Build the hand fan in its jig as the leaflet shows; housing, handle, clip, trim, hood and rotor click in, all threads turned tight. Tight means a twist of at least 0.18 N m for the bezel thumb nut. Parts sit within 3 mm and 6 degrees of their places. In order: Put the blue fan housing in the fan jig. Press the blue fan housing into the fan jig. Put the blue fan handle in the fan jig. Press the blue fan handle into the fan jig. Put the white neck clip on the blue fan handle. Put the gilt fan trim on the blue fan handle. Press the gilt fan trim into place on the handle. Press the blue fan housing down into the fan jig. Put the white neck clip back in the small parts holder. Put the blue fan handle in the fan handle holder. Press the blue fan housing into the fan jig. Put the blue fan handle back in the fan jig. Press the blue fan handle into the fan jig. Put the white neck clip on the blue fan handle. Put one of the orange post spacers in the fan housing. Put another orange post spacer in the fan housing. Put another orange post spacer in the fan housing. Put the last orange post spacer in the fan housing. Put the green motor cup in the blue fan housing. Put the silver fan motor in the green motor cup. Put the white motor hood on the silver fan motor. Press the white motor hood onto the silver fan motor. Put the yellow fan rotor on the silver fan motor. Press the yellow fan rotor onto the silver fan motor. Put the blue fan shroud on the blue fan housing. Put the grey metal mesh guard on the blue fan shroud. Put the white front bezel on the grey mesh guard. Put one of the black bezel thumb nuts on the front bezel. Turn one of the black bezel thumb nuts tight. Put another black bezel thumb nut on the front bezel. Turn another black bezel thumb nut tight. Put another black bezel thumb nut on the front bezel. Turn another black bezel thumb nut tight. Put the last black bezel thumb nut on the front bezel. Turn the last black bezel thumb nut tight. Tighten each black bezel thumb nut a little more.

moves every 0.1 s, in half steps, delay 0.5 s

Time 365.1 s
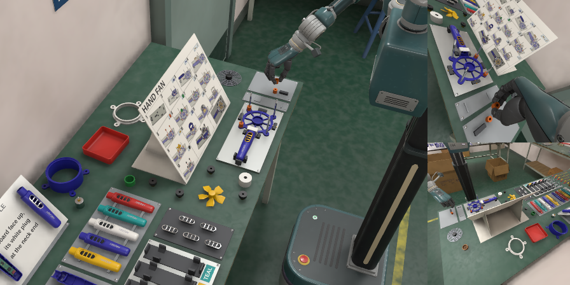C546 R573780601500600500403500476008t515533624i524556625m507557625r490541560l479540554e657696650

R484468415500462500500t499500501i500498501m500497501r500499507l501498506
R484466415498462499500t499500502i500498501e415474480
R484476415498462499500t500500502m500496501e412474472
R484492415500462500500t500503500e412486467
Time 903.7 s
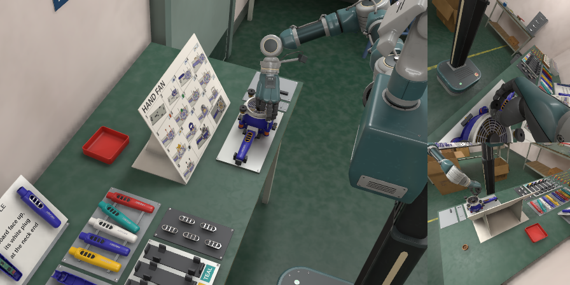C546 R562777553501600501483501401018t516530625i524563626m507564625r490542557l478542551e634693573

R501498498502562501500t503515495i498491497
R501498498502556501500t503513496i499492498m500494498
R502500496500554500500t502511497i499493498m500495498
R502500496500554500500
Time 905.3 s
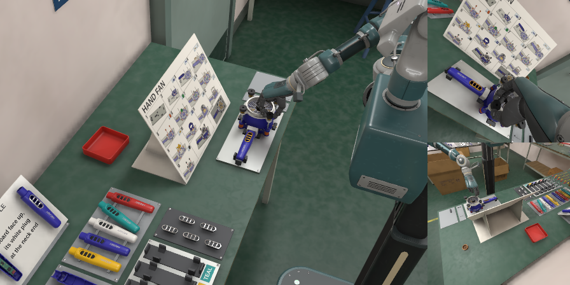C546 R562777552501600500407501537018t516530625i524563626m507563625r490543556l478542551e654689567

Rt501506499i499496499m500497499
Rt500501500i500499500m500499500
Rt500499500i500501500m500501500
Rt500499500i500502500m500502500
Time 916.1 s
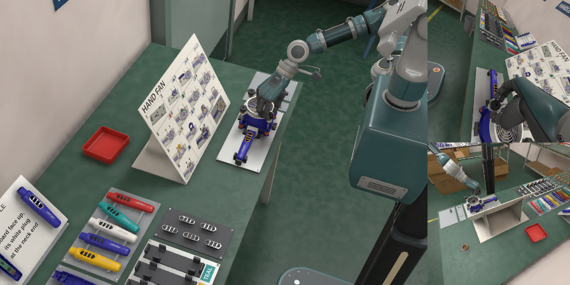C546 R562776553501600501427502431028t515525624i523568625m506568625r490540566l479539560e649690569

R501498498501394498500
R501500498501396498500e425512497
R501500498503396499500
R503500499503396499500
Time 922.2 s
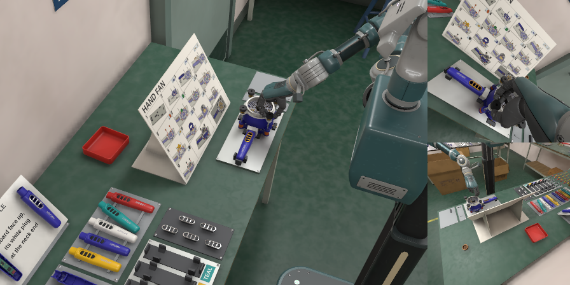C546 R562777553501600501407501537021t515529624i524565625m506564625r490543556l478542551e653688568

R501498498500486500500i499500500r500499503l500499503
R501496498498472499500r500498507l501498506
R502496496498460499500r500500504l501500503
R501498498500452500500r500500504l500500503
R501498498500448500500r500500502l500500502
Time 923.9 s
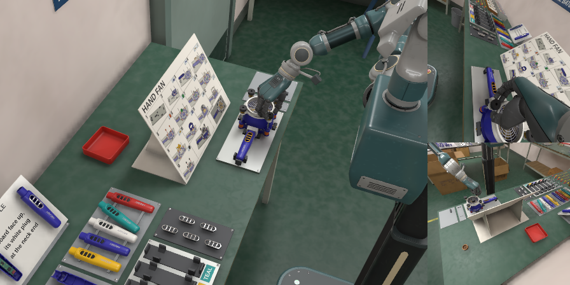C546 R562777553501600501418502442027t515526624i523568625m506568625r490540566l479540559e651688568

R501500498501396498500e418534505
R502500496501394498500
R501500498501394498500
R502500496501396498500
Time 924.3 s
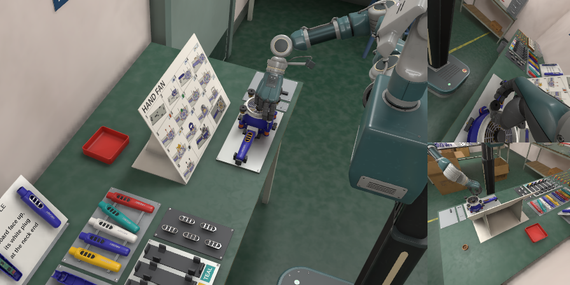C546 R562776553500600500473500404027t515526624i523568625m506568625r490540566l479539560e641696571

R503500499503396499500
R503500497503400499500e452504495
R501500498503406499500
R501500498502424501500
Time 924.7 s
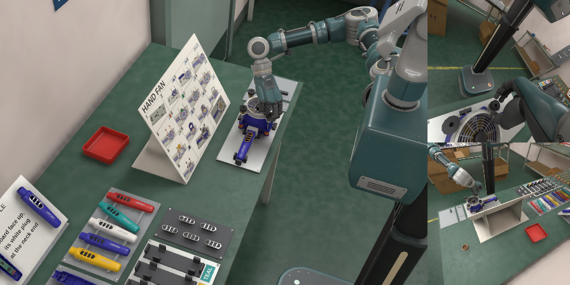C546 R562776552500600500546500411027t515526624i523568625m506568625r490540566l479539560e624703572

R501504498500446500500
R503504499501470498500e489492500
hold
R499498497502498501500
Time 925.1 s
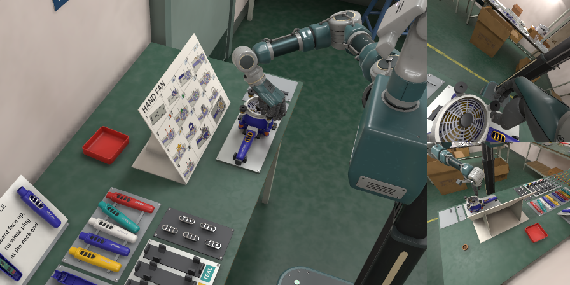C546 R562776552501600500593499464027t515526624i523568625m506568625r490540566l479539560e613707571

hold
Ri501501500m501499500
Rt500504500i501497500m501495500
Rm500495500
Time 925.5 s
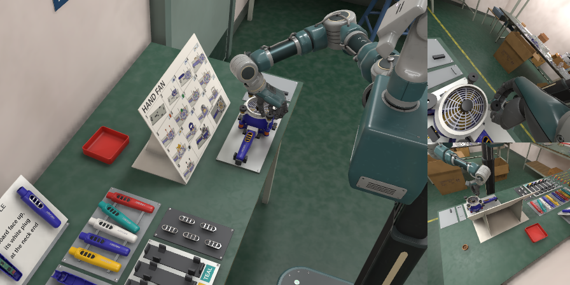C546 R562777552501600500600499497027t515526624i523568625m506568625r490540566l479539560e609706571

Rm500495500
Rt500499500i500496500m500500499
Rm500500499
Ri500496500
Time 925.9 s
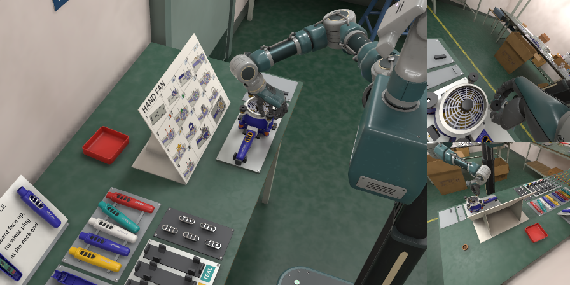C546 R562777552501600501600499497027t515526624i524569625m506567625r490540566l479539560e608706571

Rt501502500i499500500m500498500
Rt501508498i499498499m500496499r500500498l500501498
Rr500500497l501500497
Rt501506499l501500497
R502500496500508500500t501506498i499497499m499496498r500500497l501500497
R502498496500522500500t501508498i499496499m499495498r500500497
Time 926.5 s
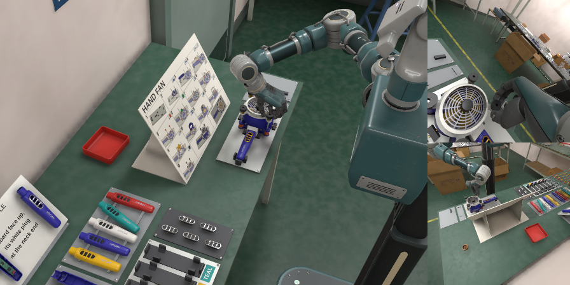C546 R562777552501600501600499497022t515527624i524563625m506564625r490540566l479539560e608706571

R501498498500546500500r500500497l500500498
R501500498500568500500t500509498i500496499r500500497l500500498
R501500498501586503500l500501498
R501498498501598503500i499495499r500501497l500501498
R501498498499604502500t501509498m500495498l500501498
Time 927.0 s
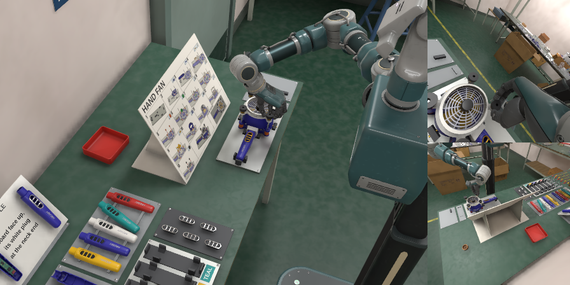C546 R562777552501600501600499495020t515529624i524564625m506564625r490540563l479539556e608706571

R501500498500604500500t501510498m500494498e560480506
R501500498502604501500r499501499l500501499
R501498498502604501500r499501499l500501499
R501498498501604503500t501511497i499494498
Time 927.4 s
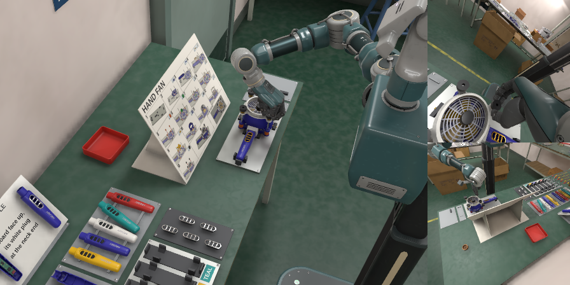C546 R562777553501600501588499453019t515530624i524563625m506563625r490540559l479539554e612706571

R501500498501604503500t501512497r500501499
R501500498501604503500m500494498
R501500498501604503500m500493498r500501499
R501498498501596503500
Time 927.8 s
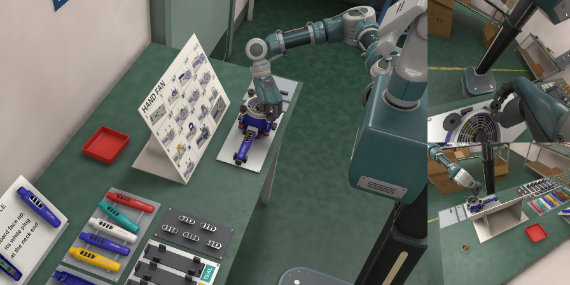C546 R562777553501600501533500406019t515530624i523563625m506563625r490541557l478541552e625702573

R501500498502586501500
R500500500502578501500
R501500498500566500500
R501500498499556502500
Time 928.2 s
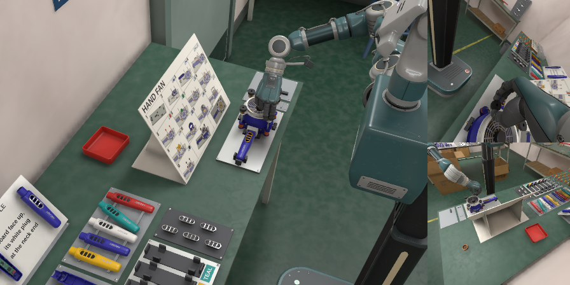C546 R562777553502600501460501408018t514530624i523563625m506563625r490542556l478541551e641696571

R501500498500550500500
R501500498502548501500
R501500498502548501500
R501500498502550501500
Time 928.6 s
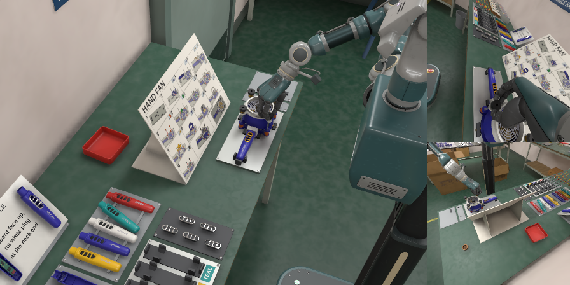C546 R562777553502600501413502450018t514530624i523563625m506563625r490543556l478541551e651688568

R501500498500552500500
R501500498500552500500
R501500498502546501500
R501498498502538501500
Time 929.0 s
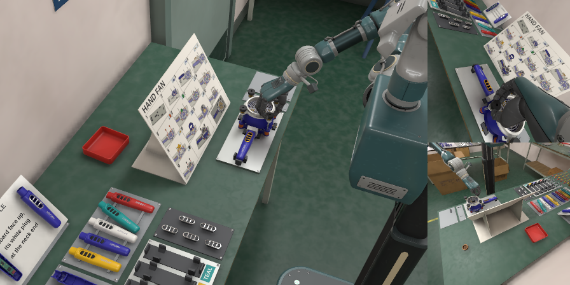C546 R562777553501600500401501485018t515530624i523563625m506563625r490543556l478541551e654685567

R500498500500522500500
hold
hold
Rt500509498i500496499m500495498
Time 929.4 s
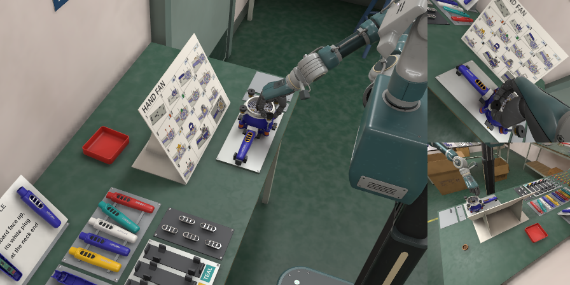C546 R562777552501600500402501520018t515530624i523563625m506563625r490543556l478541551e654686567

Rt500503500i500499500m500499500
Rt500499500i500501500m500501500
Rt500499500i499502500m500502500
Rt500498500i500502500m500502500
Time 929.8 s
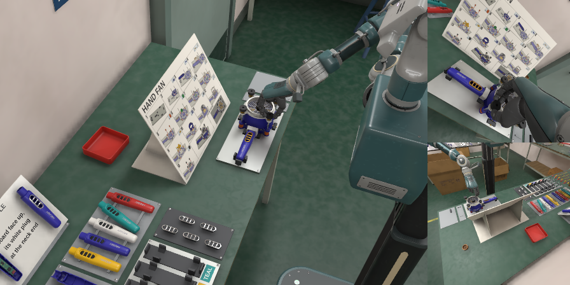C546 R562777552501600500407501537018t515530624i523563625m506563625r490543556l478541551e653688568

Rt500498500i500502500m500503500
R502500496t500498500i500502500
Rm500503500r500499502l500499501
Rr500497503l501497503
Ri500501500r500498506l501498505
R501498498500496500500r500499504
R501496498500484500500r500500503l500500502
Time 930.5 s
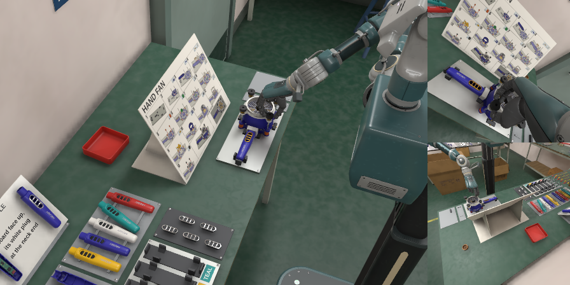C546 R562777553501600500407501537024t515527625i524566625m506566626r490543556l478541551e653688568

R501494498500470500500r500500502l500501503
R501496498500458500500r500500502
R501498498500452500500r500500502l500500503
R501500498500450500500r500500502
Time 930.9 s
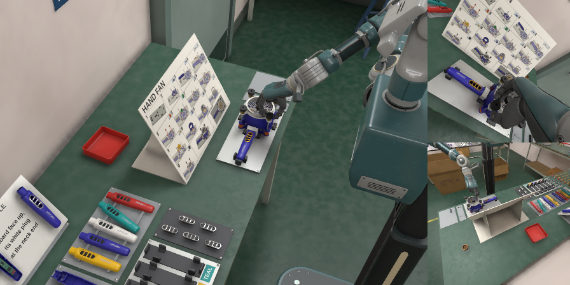C546 R562777553501600500407501537028t515525625i523567625m506568626r490540559l479539554e653688568

R499498497500450500500r500500502
R501498498500452500500r500500502
R502498496500452500500l501500500
R500500496500452500500
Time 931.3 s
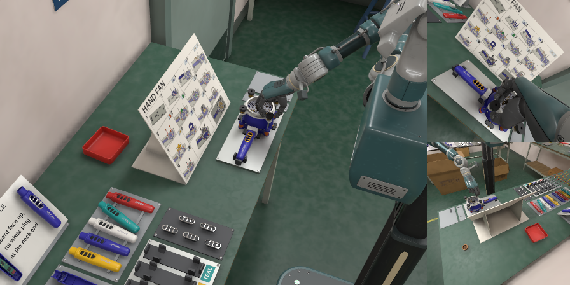C546 R562777553501600500402501518028t515525625i523568625m506569626r490540563l478540558e654686567

R500500496500450500500
R500500496498438499500
R500498496497428501500
R498498495497416501500
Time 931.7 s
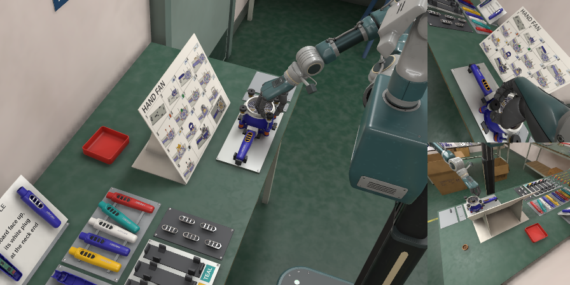C546 R562776553502600501401502484028t515525625i523568625m506569626r490540566l478539559e654685567

R498498495500406500500
R497498497500398500500
R499498497500394500500
R501500498500394500500
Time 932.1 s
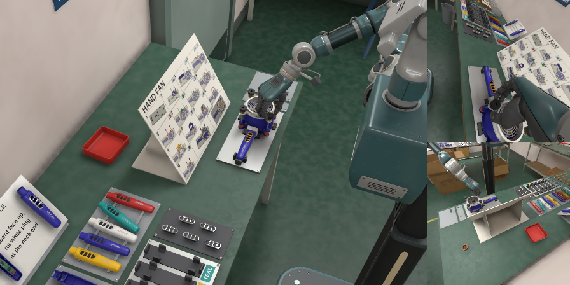C546 R562777553502600501414502449028t515525625i524568625m506569626r490540566l479539559e651688568

R502500496501394498500
R503500497501396498500
R501500498501396498500e425526497
R501500498503394499500
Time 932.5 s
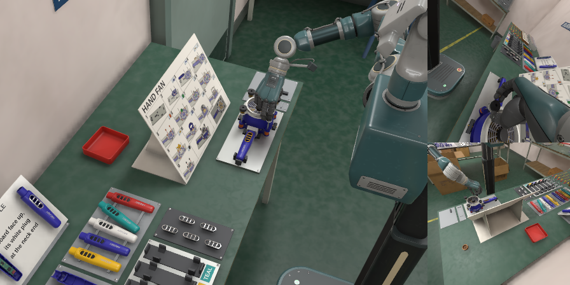C546 R562777553501600501462501407028t515525625i524568625m506569626r490540566l479539559e641697571

R501500498503394499500
R503500497503400499500
R503500499503406499500e458492497
R501500498503422499500e464474502
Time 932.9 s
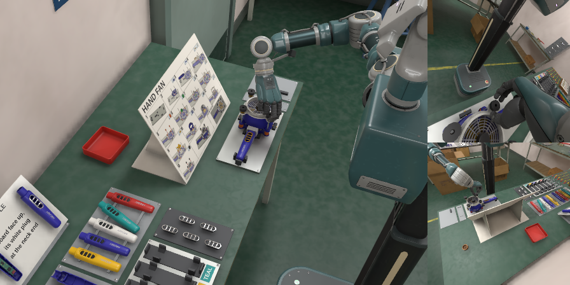C546 R562776552500600500535500406028t515525625i524568625m506569626r490540566l479539559e626707572

R501502498501444498500e475474503
R501504498500468500500
R501502498500486500500
hold
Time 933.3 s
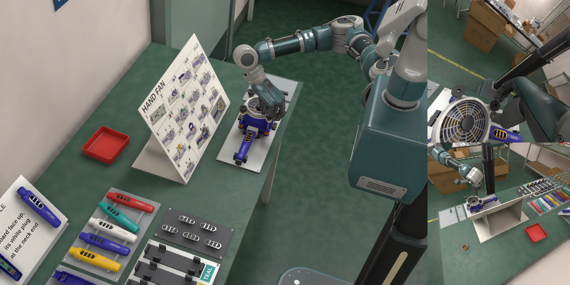C546 R562777552501600500589499455028t515525625i524568625m506569626r490540566l479539559e614710571

hold
hold
Rt500506500i500496501m500494500
hold
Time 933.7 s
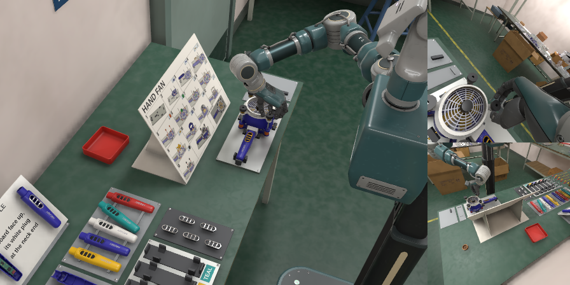C546 R562777552501600500600499496028t515525625i524568625m506569626r490540566l479539559e609706571

Rt500506500i500495500m500494500
Rt500500499i500493499m500499499
Rt501506498i500496498m500497498r500500499
Rt501512496i499494498m500494497r500500497l500500498
hold
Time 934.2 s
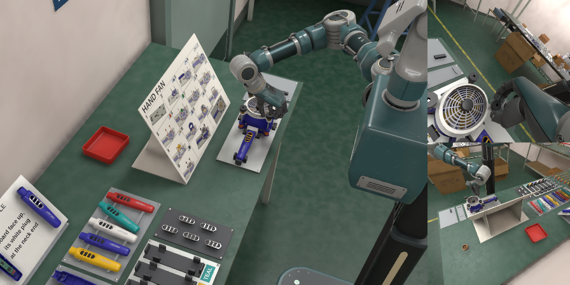C546 R562777552501600500600499497023t515528625i524566626m506566626r490540566l479539559e608706571

Rr500500497l501500497
R501498498502508501500t501510498r500500497
R501498498502522501500r500500497l501501498e506494502
R501498498500542500500r500500497l500500498
R501498498500566500500
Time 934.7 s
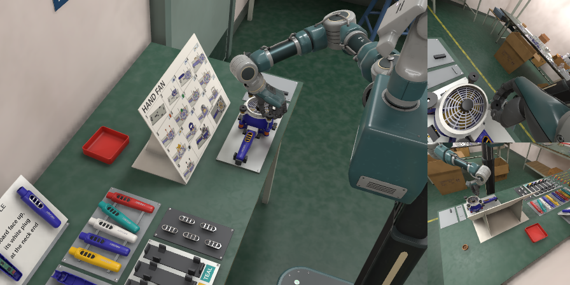C546 R562777552501600500600499497018t515530624i524564625m507563625r490540564l479539558e608706571

R501498498502584501500r500501497l500500498
R501498498501596503500
R501498498499602502500e553486507
R501498498499604502500t503511497i499494498r500501498l500501498
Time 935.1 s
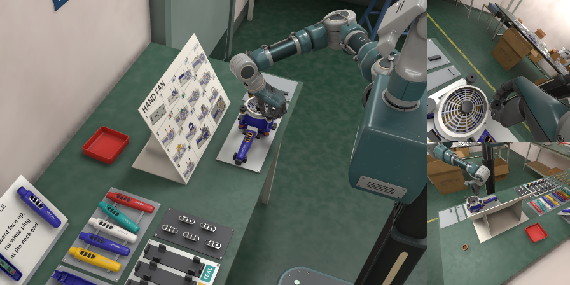C546 R562777552501600501599499487018t514530624i524564625m507563625r490540561l479540555e609706571

R501498498502604501500
R501498498502604501500t503512496i499493498m499494498
R503498499501604503500t502514496i499492498m499493498r499501499l500501499
R503498499501604503500
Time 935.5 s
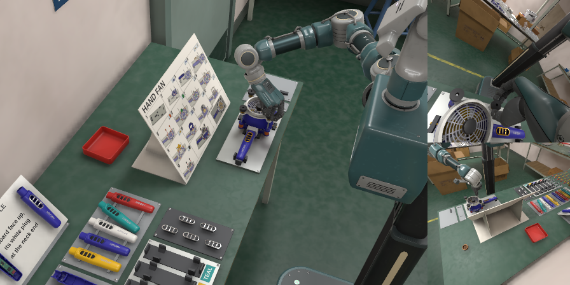C546 R562777553501600501573500432018t514530624i524564626m507563625r490541558l479540553e614706572

R503498497501604503500t502513496i498492498m500494498r499502499
R502498496501604503500t502514496i498491498
R502498496501598503500
R503498499500586500500
